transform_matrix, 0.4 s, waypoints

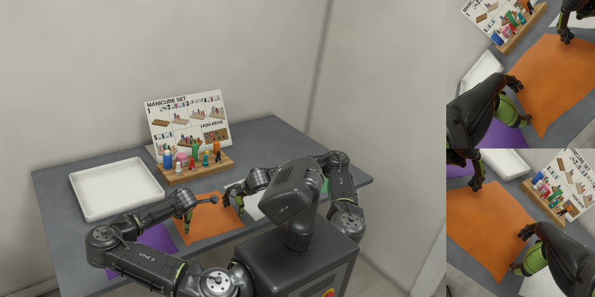R 467 -115 40, -1 0 -100, 99 14 -1, 63, tips 15 7 124, 24 86 126, 6 86 125, -10 40 66, -21 39 59. L 483 90 41, 1 1 -100, -96 29 0, 63, tips 15 -8 124, 24 -86 126, 6 -85 126, -10 -40 66, -21 -39 59. Base. Camera -419 518 967, 72 -46 -51, -52 -86 5
right matrix: -0.140 0.990 -0.012 0.467 0.990 0.140 -0.002 -0.115 0.000 -0.012 -1.000 0.040; gripper: 0.063; thumb: 0.015 0.007 0.124; index: 0.024 0.086 0.126; middle: 0.006 0.086 0.125; ring: -0.010 0.040 0.066; little: -0.021 0.039 0.059
left matrix: -0.286 -0.958 0.006 0.483 -0.958 0.286 0.006 0.090 -0.007 -0.004 -1.000 0.041; gripper: 0.063; thumb: 0.015 -0.008 0.124; index: 0.024 -0.086 0.126; middle: 0.006 -0.085 0.126; ring: -0.010 -0.040 0.066; little: -0.021 -0.039 0.059
base: 0.000 0.000 0.000

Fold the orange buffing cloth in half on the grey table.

right matrix: -0.115 0.993 -0.015 0.507 0.993 0.115 0.001 -0.121 0.003 -0.015 -1.000 0.033; thumb: 0.015 0.008 0.125; index: 0.025 0.086 0.126; little: -0.022 0.039 0.059
left matrix: -0.263 -0.965 0.011 0.525 -0.965 0.263 0.003 0.086 -0.006 -0.010 -1.000 0.036; gripper: 0.062; thumb: 0.015 -0.008 0.125; ring: -0.010 -0.041 0.066; little: -0.021 -0.039 0.060
